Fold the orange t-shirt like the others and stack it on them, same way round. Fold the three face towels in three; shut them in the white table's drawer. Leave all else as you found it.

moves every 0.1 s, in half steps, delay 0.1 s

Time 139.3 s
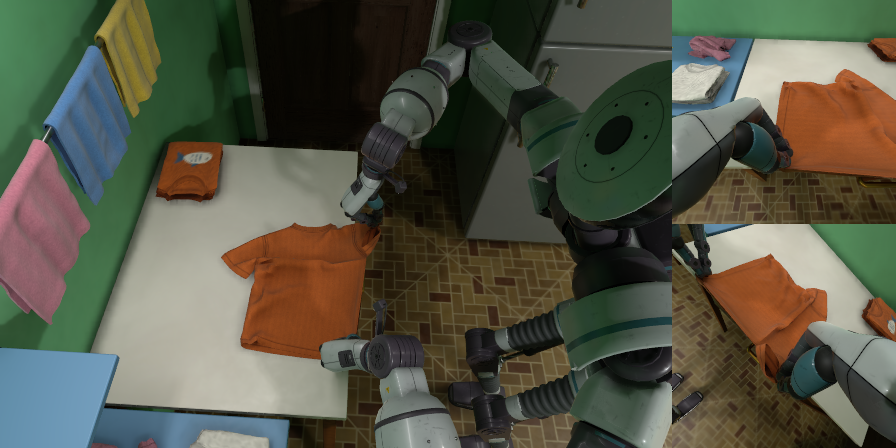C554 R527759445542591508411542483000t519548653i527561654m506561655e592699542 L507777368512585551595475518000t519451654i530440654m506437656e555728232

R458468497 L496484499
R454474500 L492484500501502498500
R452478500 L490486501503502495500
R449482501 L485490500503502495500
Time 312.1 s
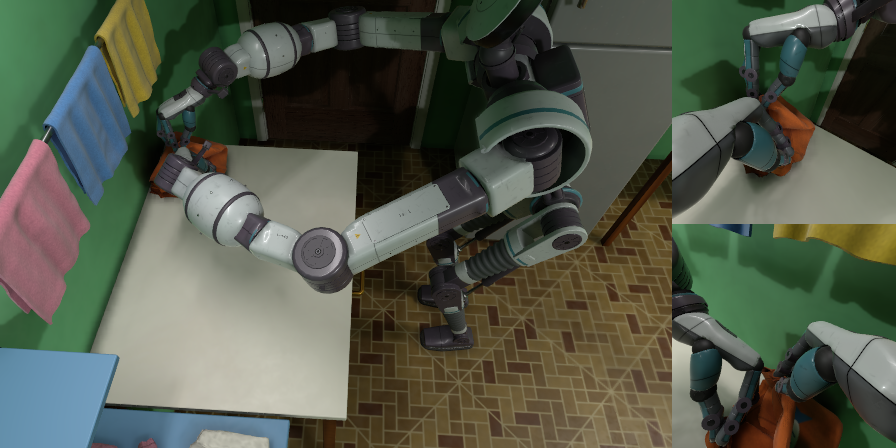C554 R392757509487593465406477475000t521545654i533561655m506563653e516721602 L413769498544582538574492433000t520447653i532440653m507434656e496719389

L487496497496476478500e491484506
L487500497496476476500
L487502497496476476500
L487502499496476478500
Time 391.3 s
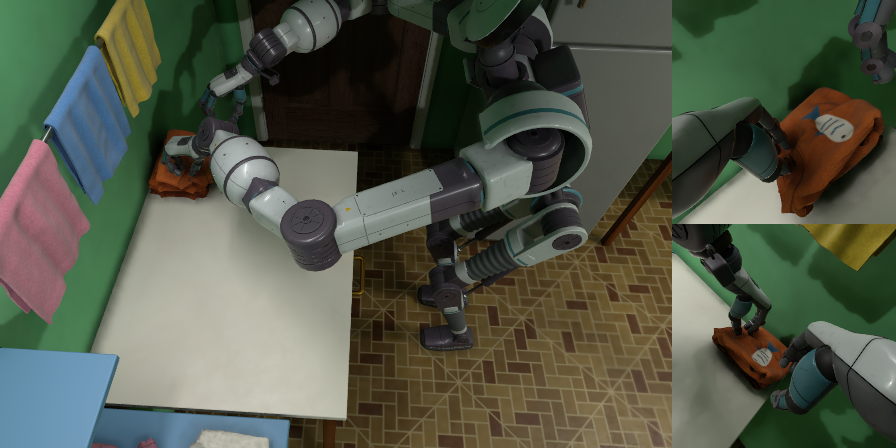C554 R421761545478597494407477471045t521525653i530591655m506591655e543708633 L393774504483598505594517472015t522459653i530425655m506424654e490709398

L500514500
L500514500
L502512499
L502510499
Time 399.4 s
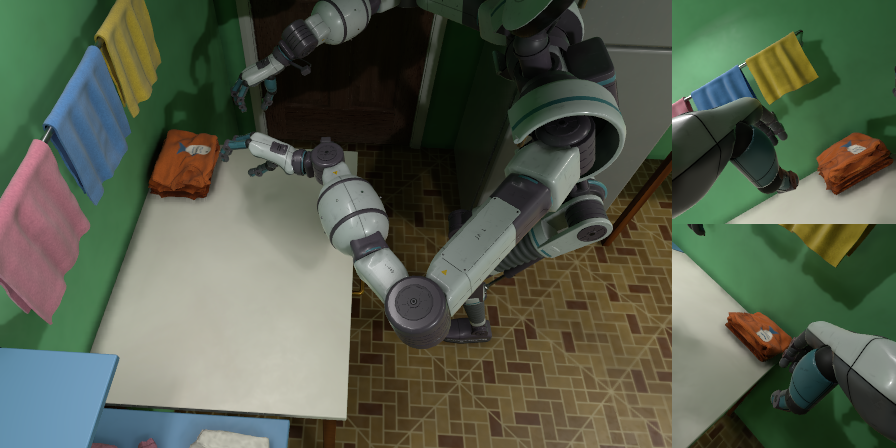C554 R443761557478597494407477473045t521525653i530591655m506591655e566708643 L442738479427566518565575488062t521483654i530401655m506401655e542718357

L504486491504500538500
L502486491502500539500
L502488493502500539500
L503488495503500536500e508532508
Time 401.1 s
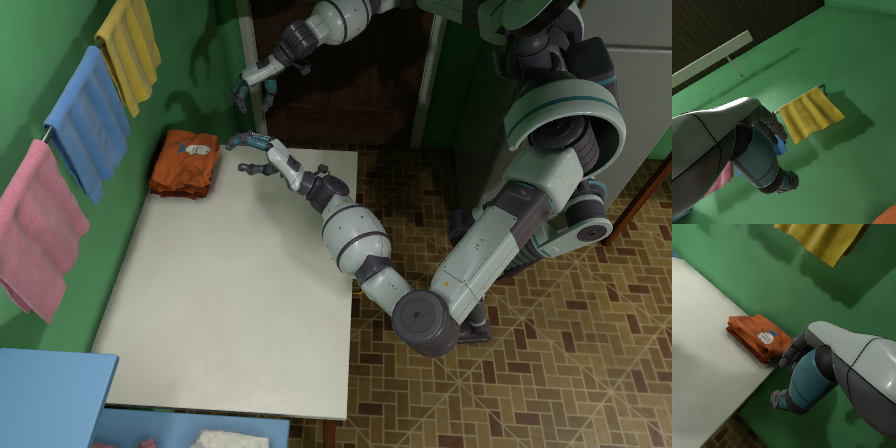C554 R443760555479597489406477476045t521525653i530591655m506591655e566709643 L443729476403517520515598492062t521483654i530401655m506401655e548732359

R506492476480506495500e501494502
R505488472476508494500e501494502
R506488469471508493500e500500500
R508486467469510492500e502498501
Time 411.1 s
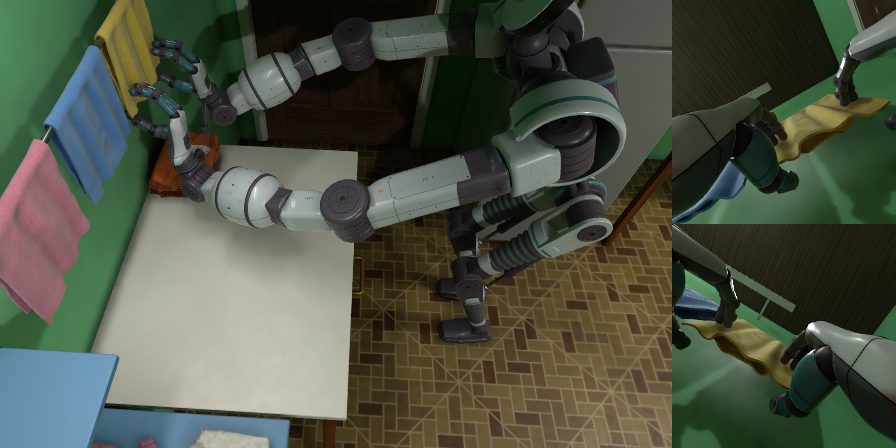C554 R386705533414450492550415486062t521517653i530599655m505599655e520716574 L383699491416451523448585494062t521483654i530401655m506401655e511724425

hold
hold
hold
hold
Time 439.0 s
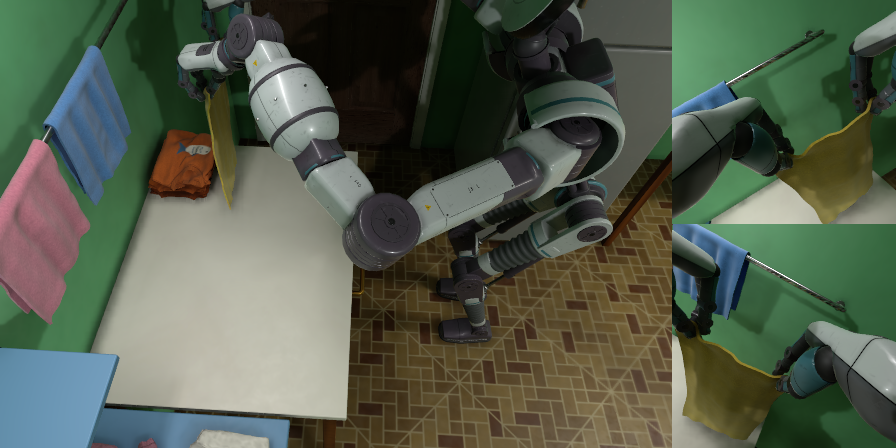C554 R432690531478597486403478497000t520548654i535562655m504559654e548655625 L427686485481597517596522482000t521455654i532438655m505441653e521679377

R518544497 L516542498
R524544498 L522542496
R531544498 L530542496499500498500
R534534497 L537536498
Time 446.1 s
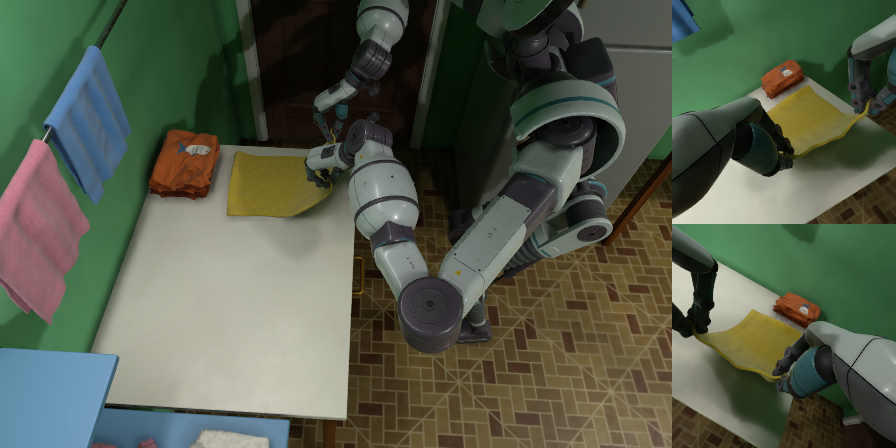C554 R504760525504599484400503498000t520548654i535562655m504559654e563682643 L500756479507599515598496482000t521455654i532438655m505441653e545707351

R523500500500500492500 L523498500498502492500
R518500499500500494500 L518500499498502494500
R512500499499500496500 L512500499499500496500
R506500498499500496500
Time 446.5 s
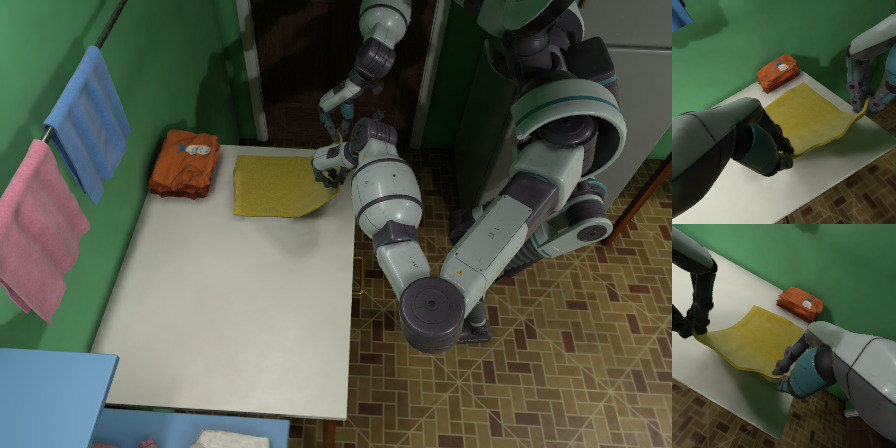C554 R508760525508598484400508498000t520548654i535562655m504559654e564681644 L504756478511598514598492481000t521455654i532438655m505441653e545706351

hold
hold
hold
hold
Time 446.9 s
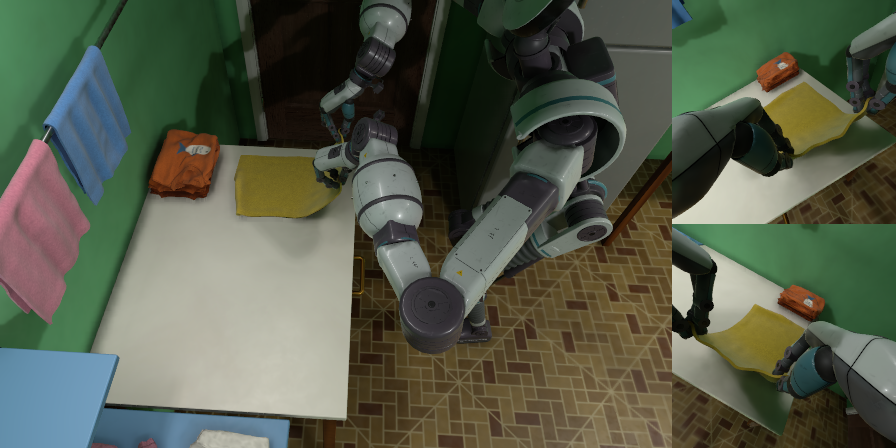C554 R509760524509598483400509498000t520548654i535562655m504559654e564681644 L504756478512598514598491481000t521455654i532438655m505441653e545706351

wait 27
R502496501 L502496499
R504490501 L504490499501500498500
R506482500 L506482500
R508478498501500498500 L508478500499500498500e496482499
R508476498 L510476499499500496500
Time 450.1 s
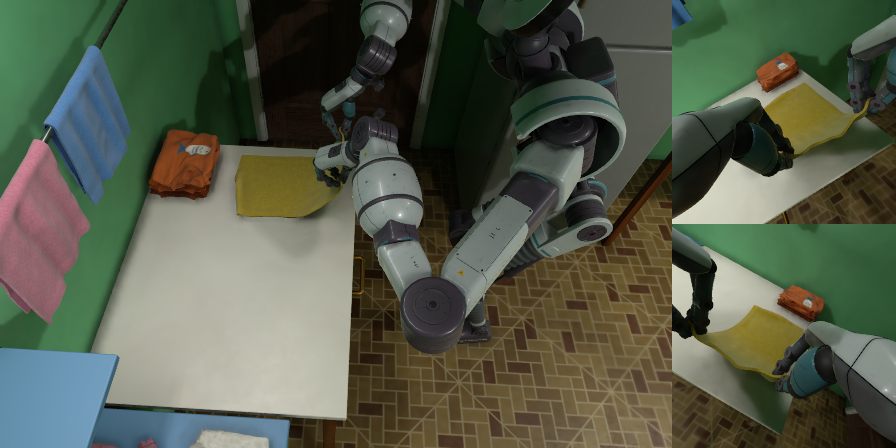C554 R510758525509598483400509498000t520548654i535562655m504559654e565680644 L505754478513598515598490481000t521455654i532438655m505441653e545704351

R508476498499500496500 L508474498
R508474500 L508476500
R508476500e504482499 L508476500499500498500
R508482500501500498500 L508480500
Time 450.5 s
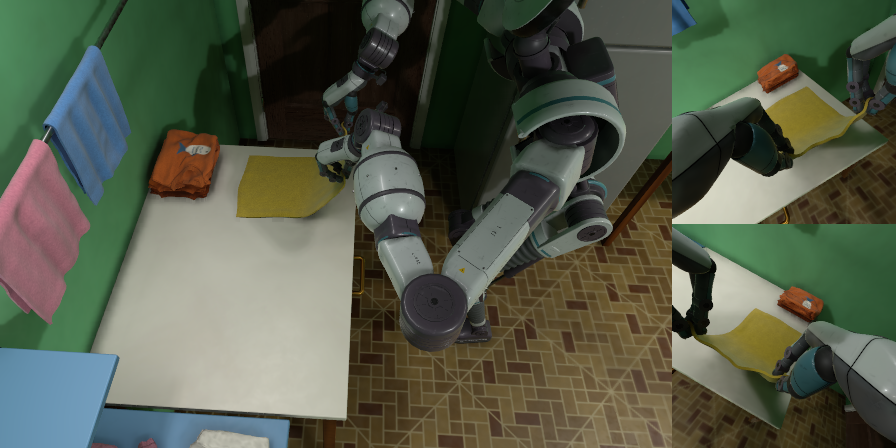C554 R512752524511598483401511498000t520548654i535562655m504559654e566677644 L508749478514598515598489482000t521455654i532438655m505441653e544702351

R506486498 L504486499499500498500
L502494499
R500498500
L500500500
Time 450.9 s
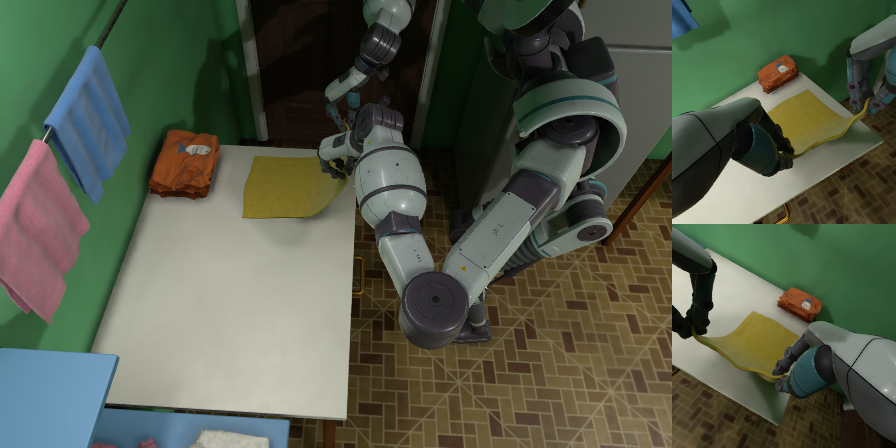C554 R513750524512598484401512498000t520548654i535562655m504559654e566675644 L508746478515598514598488482000t521455654i532438655m505441653e544701351

hold
hold
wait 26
R498508499 L500508500
R498516499499500498500 L498516499501500498500
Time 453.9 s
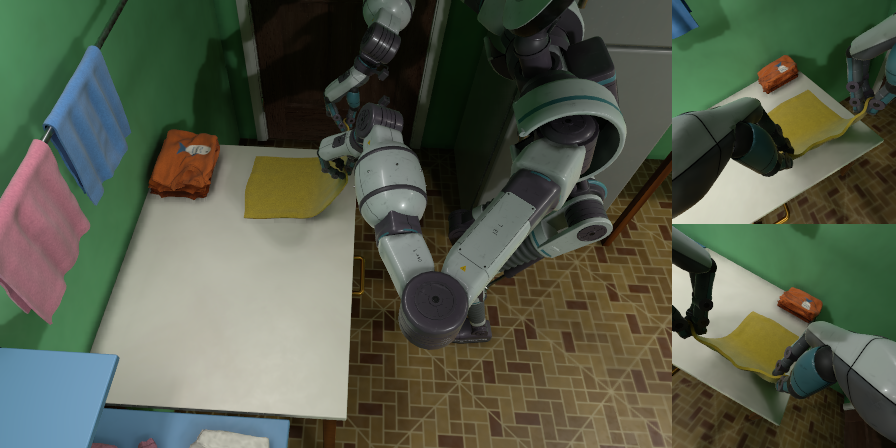C554 R513750524512598484401512498000t520548654i535562655m504559654e565676644 L508746478515598514598488482000t521455654i532438655m505441653e544701351

R495524497 L495526497
R491530498499500496500 L491530498499500496500
R487534499499498496500 L487534499499500496500
R484536500499498496500 L484536500501500496500
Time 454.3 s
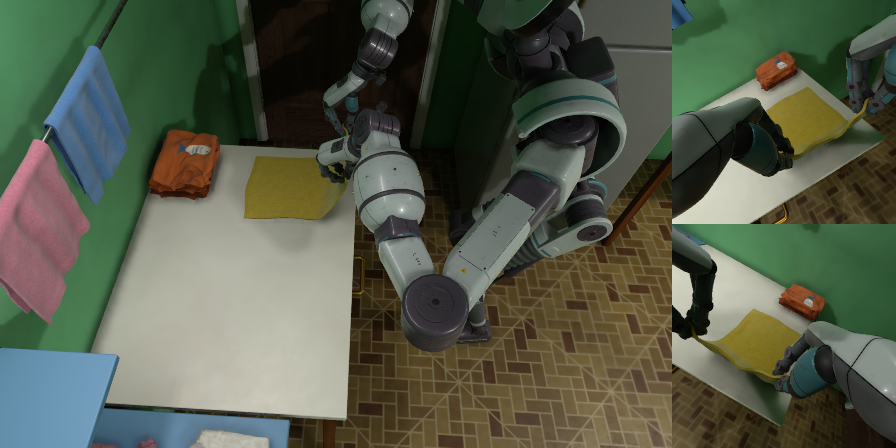C554 R512755524514598483401514498000t520548654i535562655m504559654e564678643 L508751478517598514597486481000t521455654i532438655m505441653e545703351

R477532500498500494500e488510493 L479536499500498494500
R471528501498502492500e484504488 L473530501500498492500
R466524503500500492500e485502490 L468524502500500492500e487502512
R464522503500500492500e482502486 L464522503500500492500
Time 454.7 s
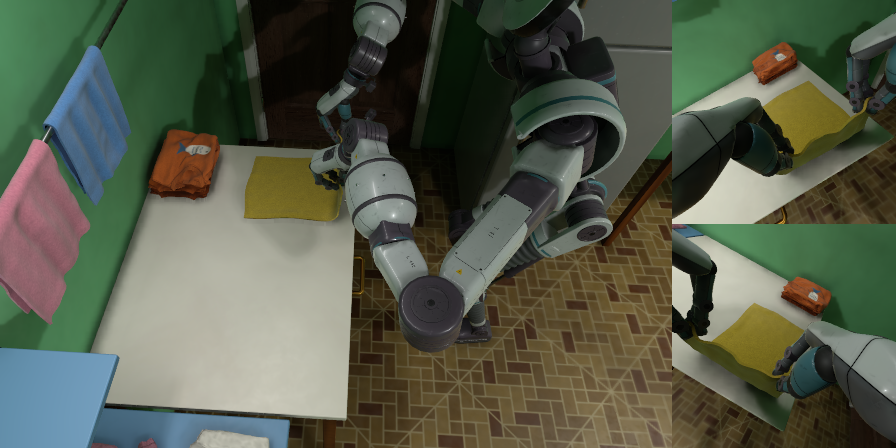C554 R507762524519597483402519497000t520548654i535562655m504559654e561680641 L503758478522596514596480482000t521455654i532438655m505441653e543706352

R462518504498500492500 L461518502500500492500
R462518504498500492500 L462518504500500492500
R464520503500500492500 L464520503500500492500
R464520503500500492500 L463522502498500492500
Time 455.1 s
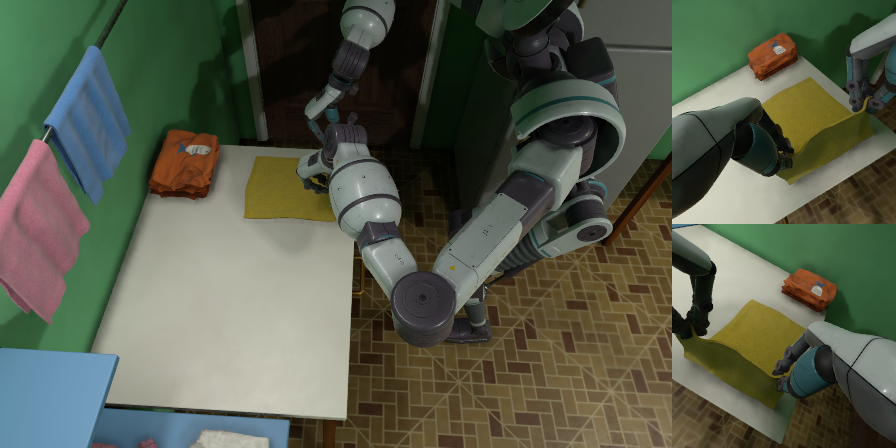C554 R500766525525595482403524497000t520548654i535562655m504559654e558681639 L496762479528595514595475482000t521455654i532438655m505441653e541707355

R466522503498500492500 L465524501498500492500
R468526502498500494500e484504488 L468526502500500494500
R470528504500502494500 L470528504500500494500
R469528502500502494500 L471530501500500494500
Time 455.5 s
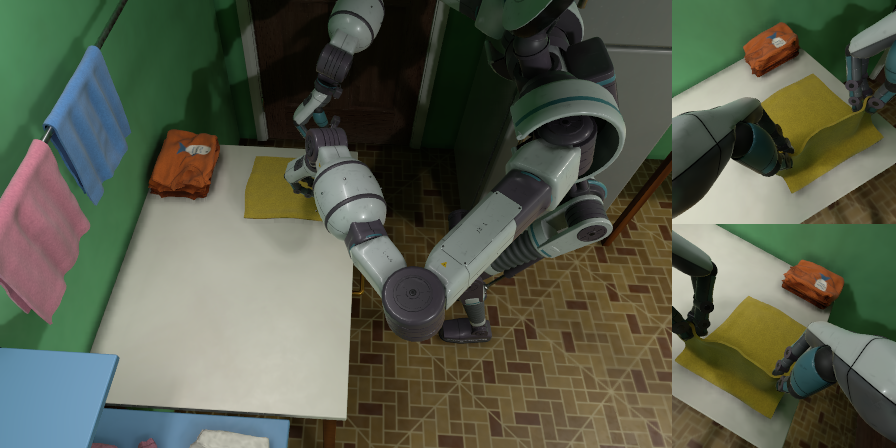C554 R492772525531593482405531497000t520548654i535562655m504559654e553683635 L488768479534593513593469482000t521455654i532438655m505441653e537709359

R471532501498500494500 L474532503498500494500
R474532503498500494500 L473532501498498494500
R476532504500500494500 L476534502500500494500e490508515
R478534502500500494500 L478534502500500494500
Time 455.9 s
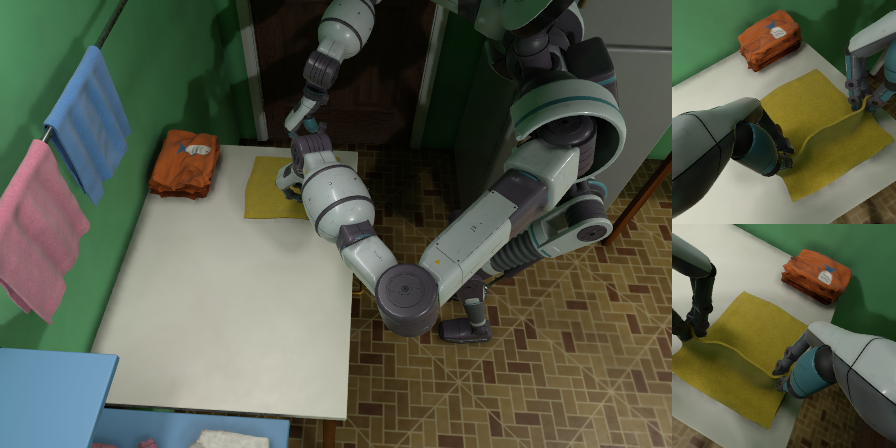C554 R487777526535592481406535497000t520548654i535562655m504559654e551685633 L483773479538592513592464482000t521455654i532438655m505441653e536712362

R480534501498500494500 L482534501498500494500
R484532502499500496500 L485532500499500496500
R490526501499500496500e489508489 L490526503501500496500
R492518500 L492518502
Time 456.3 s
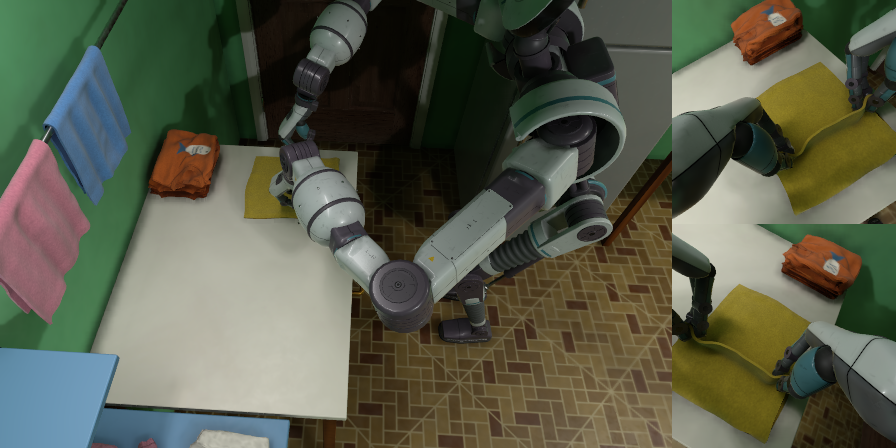C554 R483785526540590481408540496000t520548654i535562655m504559654e547689629 L479781480543590512590460482000t521455654i532438655m505441653e533715365

R496510501 L496510501
hold
hold
hold
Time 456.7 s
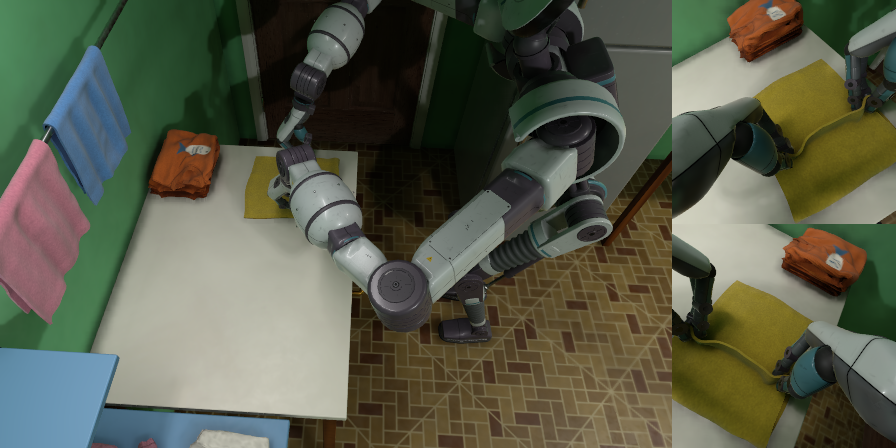C554 R482787526540589481409541496000t520548654i535562655m504559654e547690629 L478783480543589513589459482000t521455654i532438655m505441653e533716366

hold
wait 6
Rt504527489i494486494m502495497 Lt503472489i497515493m501504497
Rt502511495i495498497m501507499 Lt501488495i498498500m500492500
R498498501t501491499i497515501m500517501 Lt500507499i499485501m500485501
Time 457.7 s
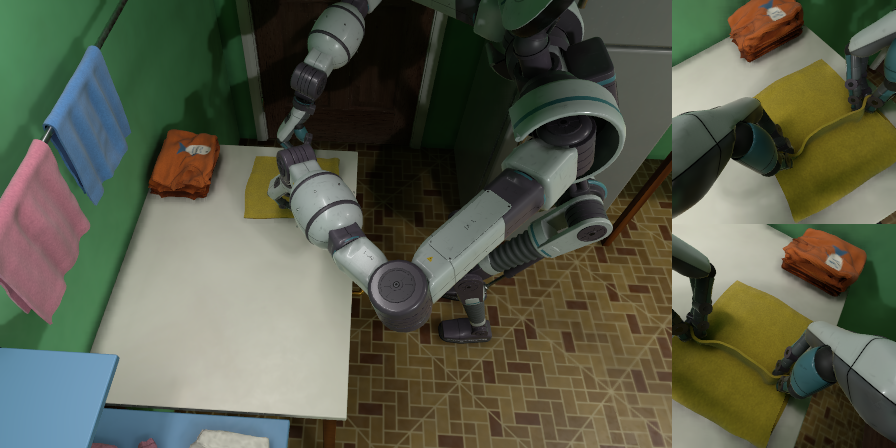C554 R482787526540589481409540496000t520548654i534563655m505559654e547690629 L478783480543589513589459482000t521455654i532438655m506441653e533716366

Rt502483500i498514499m501522502 Lt500515500i499481500m500481502
Rt502481501i498517500m501520501 Lt501518501i499481499m501484501
Rt501489501m501509500 Lt500510500i499489499m500489500
Rt500497500i499506500 Lt500502500i499497500
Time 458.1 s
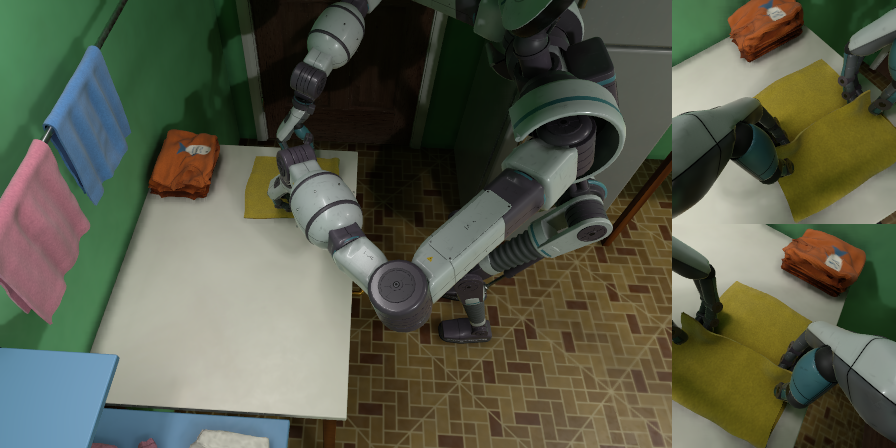C554 R482787526540589481409540496030t521532653i530581655m506584655e547690629 L478783480543589513589459482029t521468654i530417655m506420654e533716366

Rt500501500i500501500
Lt500499500i500501500
hold
L498500499
hold
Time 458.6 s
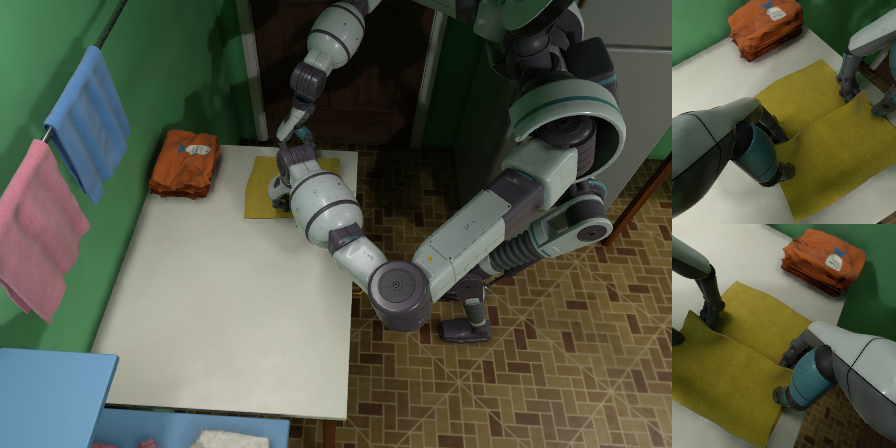C554 R482787526540589481409540496031t521532653i530584655m506584655e547690629 L478783480543589513589459482031t521468653i530416655m506416654e533715366

R498498499 L498500501
L498500501
R498496501 L498500501
R498498501 L498500501
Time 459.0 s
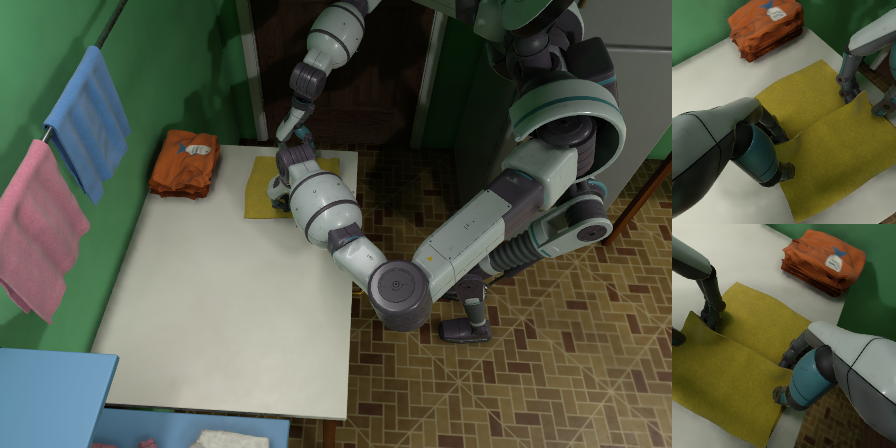C554 R482786526540589481409540496031t521532653i530584655m506584655e546689629 L478783480543589513589459482031t521468653i530416655m506416654e533716366

hold
hold
hold
R496500501503500505500 L496500499500500506500
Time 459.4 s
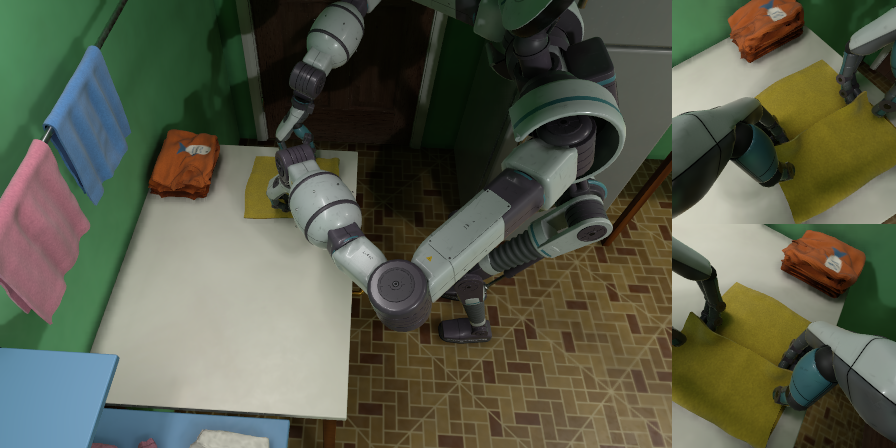C554 R482786526540589481409540496031t521532653i530584655m506584655e546689629 L478783480543589513589459482031t521468653i530416655m506416654e533716366

R492500502505500511500 L492500500497500513500
R488498501505498517500 L485500500497502519500
R482500501506496523500 L480502501496504524500
R473500501509496527500 L471502501497504528500e501498498
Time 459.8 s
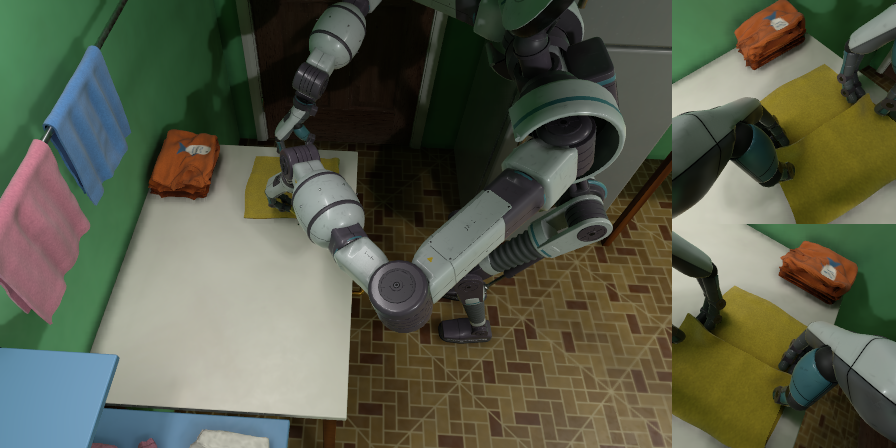C554 R479786526532593484405532497031t521532653i530584655m506584655e547689629 L475783480534593511593468482031t521468653i530416655m506416654e534716366

R465500501510496528500 L465502501496504530500e499496498
R461498502509496527500e495498495 L461498500495504528500
R459498503508496523500 L459498503494504524500
R457496503507498519500 L457498501495504520500
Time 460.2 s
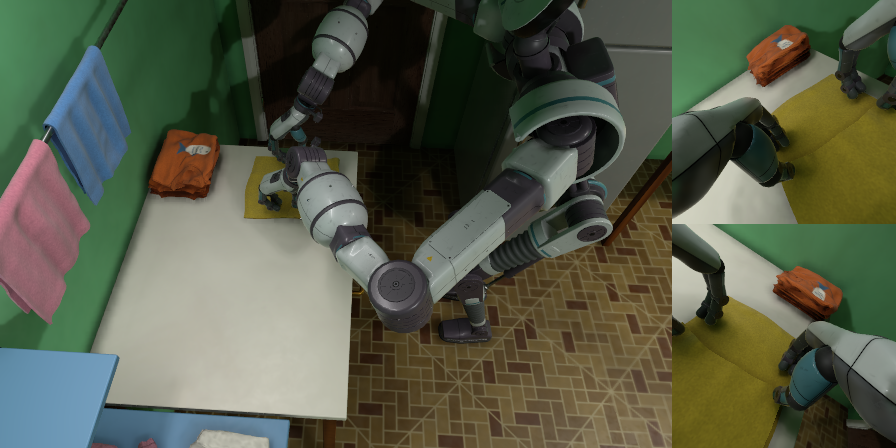C554 R471786527514599491401514495031t521532653i530584655m506584655e546690628 L466783480515599507597487480031t521468653i530416655m506416654e533715366

R457498503506498515500 L456500499498502517500
R455496504506500513500 L456496499499500513500
R455494502503500510500e488500487 L456494499501500510500
R455492504500500508500e488494487 L456490499
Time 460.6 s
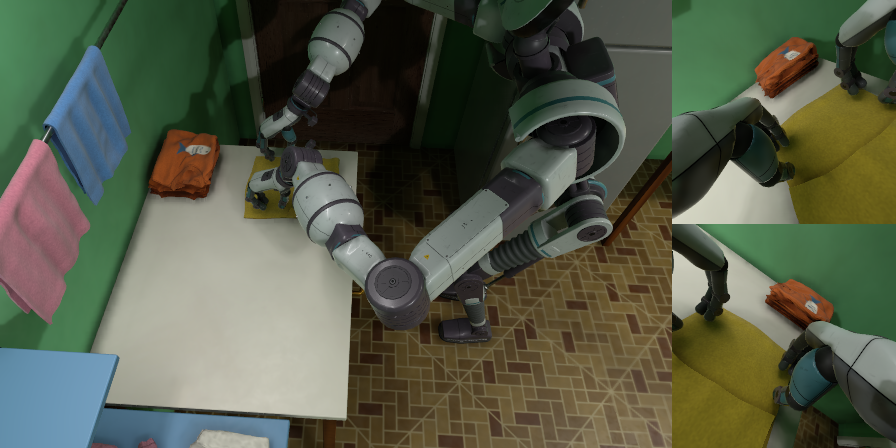C554 R460785528503600495400503495031t521532653i530584655m506584655e543691625 L456782480504600505598497479031t521468653i530416655m506416654e532716368

R455490504500500506500 L456492497500500506500
R455492504 L456492499
R455494502501500502500 L456496499501500504500
R459502503 L460504498e489496513
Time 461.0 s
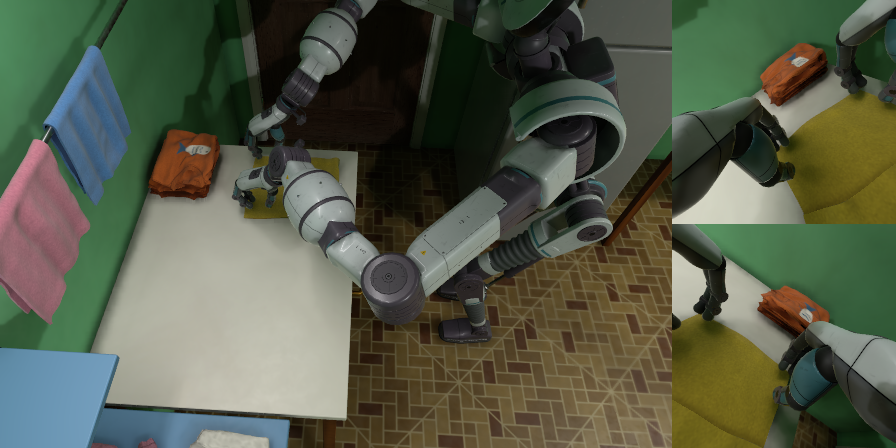C554 R452784528501600495400501495031t521532653i530584655m506584655e541690623 L447781480501600505598500478031t521468653i530416655m506416654e530716370

R466512503499500502500 L467516501
R476518502 L476518502
R484516502 L485518500
R492510502 L494510500
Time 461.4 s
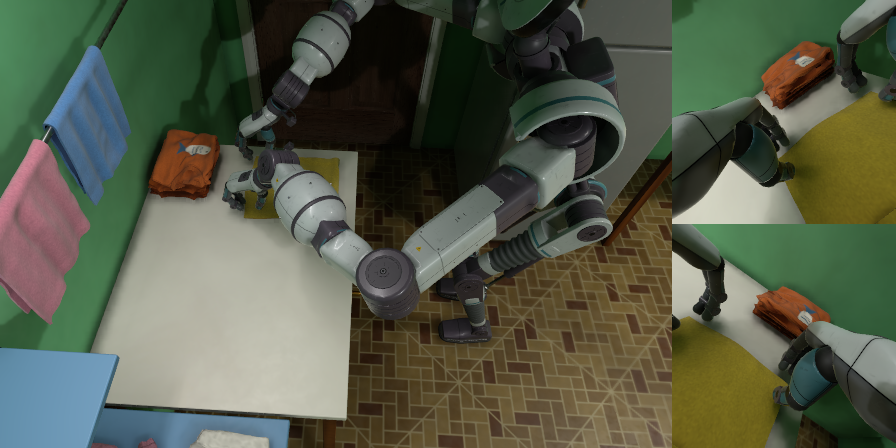C554 R445787529500600494400500494031t521532653i530584655m506584655e539692620 L441784480501600505598500478031t521468653i530416655m506416654e528716373

Re497496497
hold
hold
R502504499 L498506501
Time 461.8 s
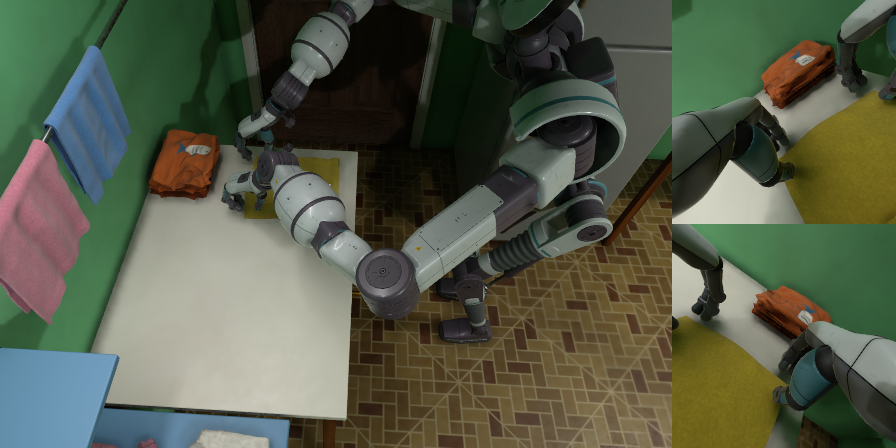C554 R445787529500600494400500494031t521532653i530584655m506584655e538692619 L441784480500600505598501478031t521468653i530416655m506416654e528717373

R499508498 L499510502
R499510498 L501512502
R499510498 L501510502
hold
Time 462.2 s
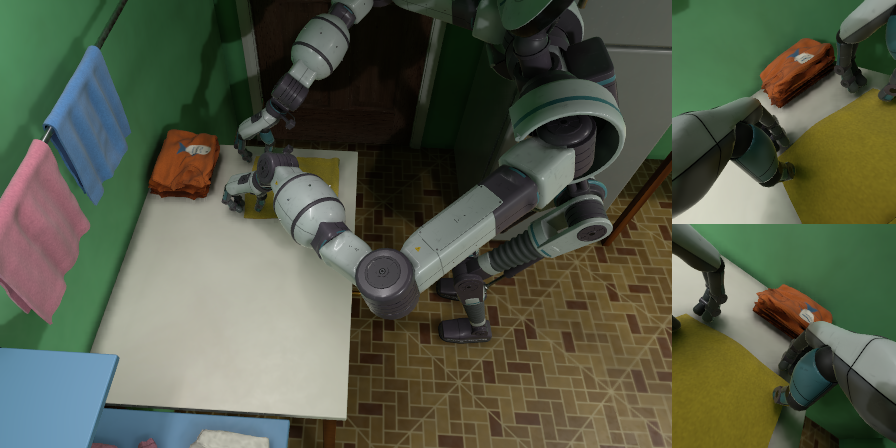C554 R445789529500600494400500494031t521532653i530584655m506584655e538693619 L440787480501600505598501478031t521468653i530416655m506416654e528718374

L501502502
hold
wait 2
R500502500 L500502500
R500504500 L500506500
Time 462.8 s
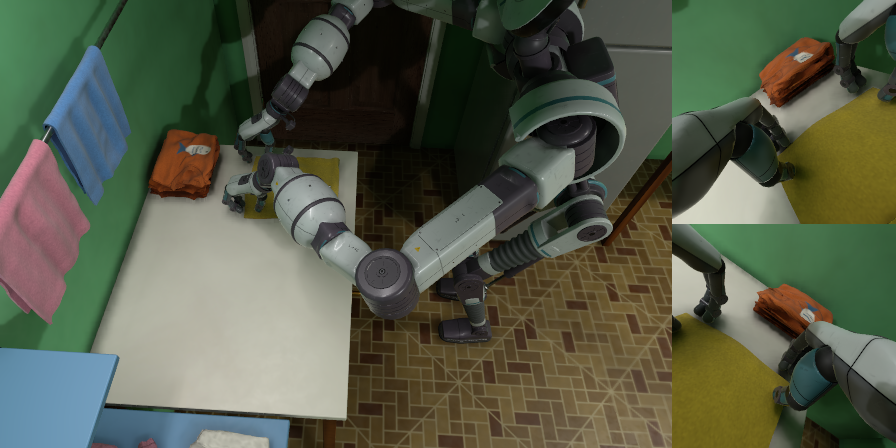C554 R445789528500600494400500494031t521532653i530584655m506584655e538693619 L440787480500600505598501478031t521468653i530416655m506416654e528718374

R500506500 L500508500
R500506500 L500506500
R500506500 L500506500
R500506500
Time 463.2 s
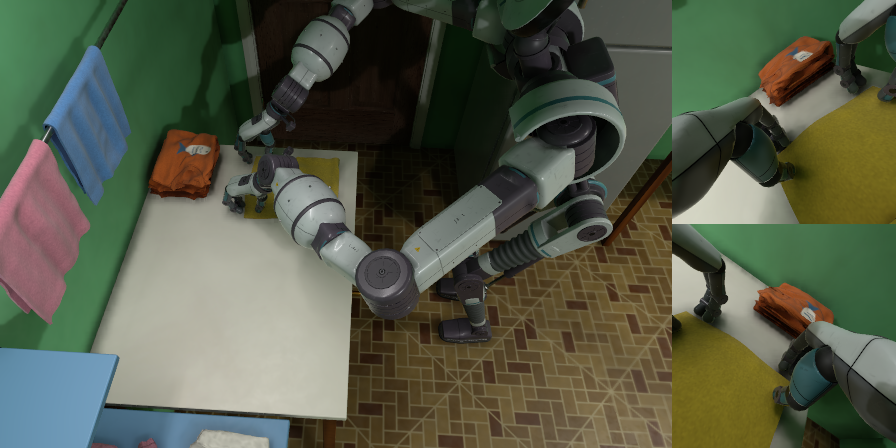C554 R445790528500600494400499494031t521532653i530584655m506584655e538694619 L440788480500600505598501478031t521468653i530416655m506416654e528719374

R500506500
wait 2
Rt500504500i500496500m500496500 Lt500497500i500504500m500503500
Rt500505500i500495500m500495500 L500508500t500495500i500505500m500504500
Rt500505500i500495500m500495500 Li500505500m500504500
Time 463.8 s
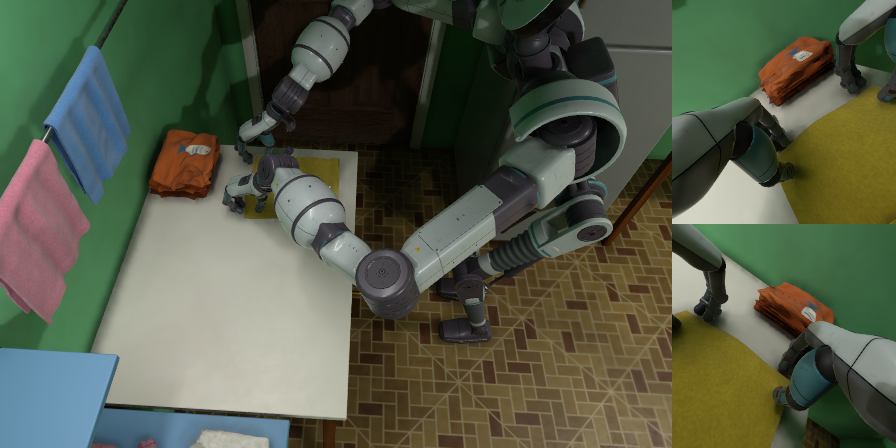C554 R445791528500600494400500494030t521533653i530583655m506583655e538694619 L440788480501600505598501478030t521467653i530417655m506417654e528719374

Rt500505500i500495500m500495500 L498506499t500495500i500506500m500504500
Rt500505500i500495500m500495500 Lt501495500i500505500m500504501
Rt500505500i500494500m500495500 Lt500495500i500506500m500504501
Rt500506500i500494500m500495500 L500508500t500494500i500506500m500505500
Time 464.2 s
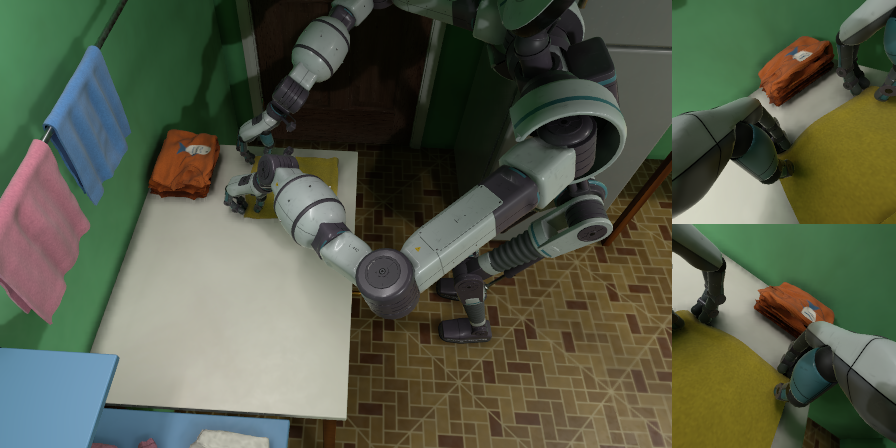C554 R445791528500600494400500494018t521538654i530576655m506576655e538694619 L440788480501600505598500478019t521463654i530424655m506422654e528719375

R498506501t500506500i500494500m500495500 Lt500494500i500506500m500506500
Rt500506500i500494500m500494500 Lt500494500i500506500m500506500
Rt500506500i500494500m500494500 L498508499t501493500i500506500m500506500
Rt500507499i500493499m500494499 Lt501493499i500507499m500506499
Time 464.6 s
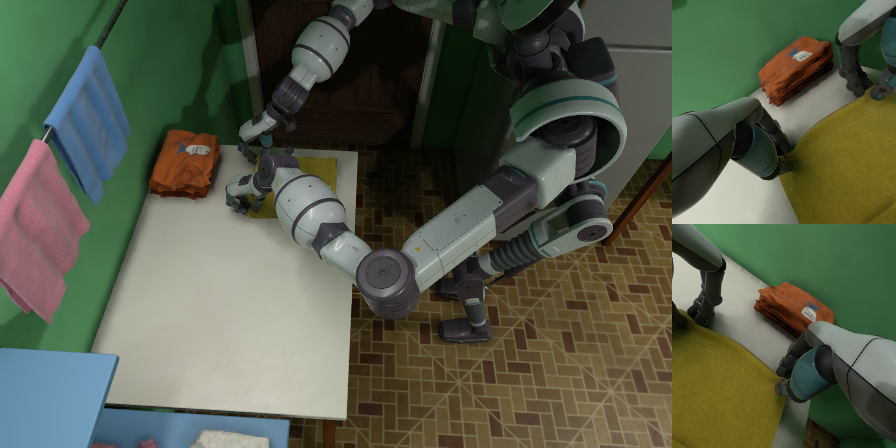C554 R445791528500600494400500494004t521545654i530568655m506569655e538694619 L441788480501600505598501478006t521457654i530432655m506430655e528719375

R498508501t500504499i500493499m500494499 Lt500492499i500507499m500506499
Rt500503499m500494499 Lt500497499m500506500
R500508500i500498499m500494499 L499508498i500502499m500505500
Rt501515496i499492497m500496498 L499508498t501490497i500507498m500502499
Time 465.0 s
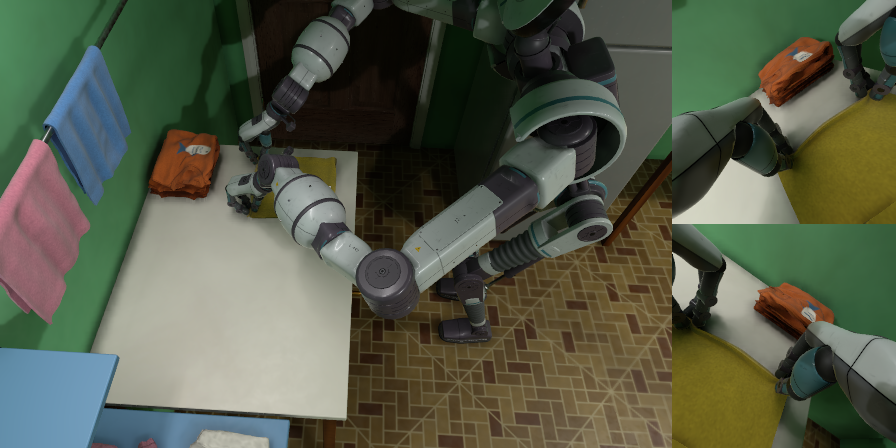C554 R445790528500600494400499494000t521544655i530564655m506565655e538694619 L440788480500600506598501478000t521456655i530436655m505436655e528719375

Rt503526491i499486494m501494496 Lt502479494i499512495m501504497
Rt504533487i499480491m501491494 Lt503469489i499518492m501507495
R499506502 Lt503467487i499521491
R499506502
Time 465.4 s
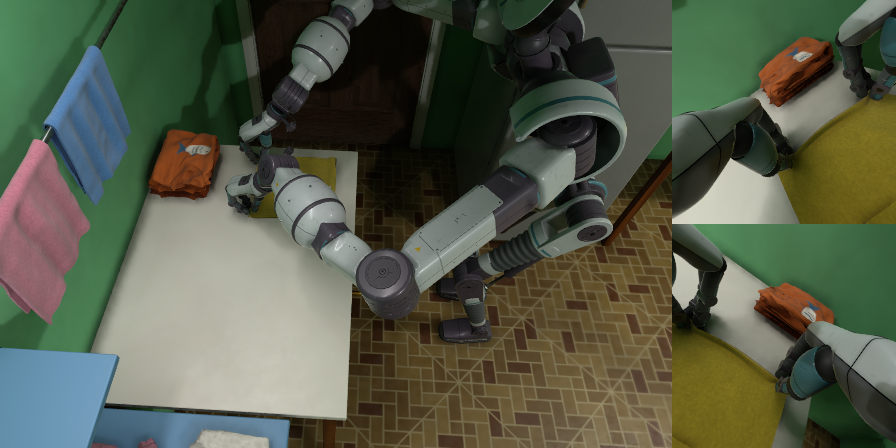C554 R445790528500600494400499494000t520546654i526564655m506564654e538694619 L441788480500600506598501478000t522454654i532436655m506437654e528719374

R499508502 Lm501507496
hold
L499510496
R499508502502500499500
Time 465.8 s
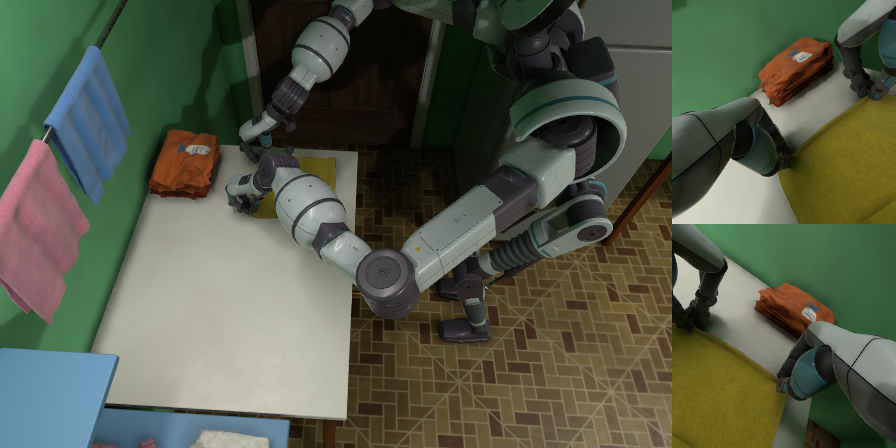C554 R445790528500600494400499494000t519546654i526564655m506564654e538694619 L441788481500600506598501478000t519454654i526436655m506437653e528719375

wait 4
L499508496
hold
hold
L499510496
hold
R499506502
hold
R499508502
hold
